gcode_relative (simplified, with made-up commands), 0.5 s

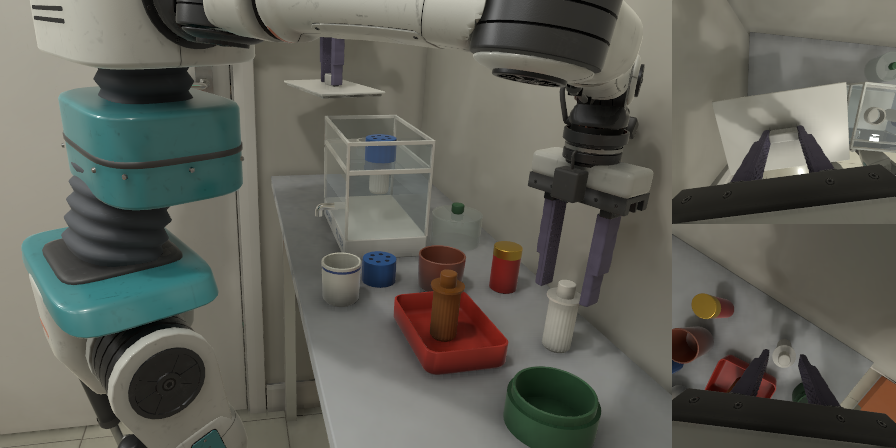R 405 -448 94, 0 0 -100, -7 -100 0, 54. L 555 263 271, 0 0 -100, -23 -97 0, 49. Base. Camera -216 -767 420, 57 74 -37, 80 -60 2

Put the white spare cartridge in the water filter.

T1 G91 G1 X0.1 Y0.1 Z-1.2 A-0.2 B-0.4 C0.0 S14.3
T2 G91 G1 X0.0 Y0.0 Z0.0 A0.0 B0.0 C0.0 S39.3
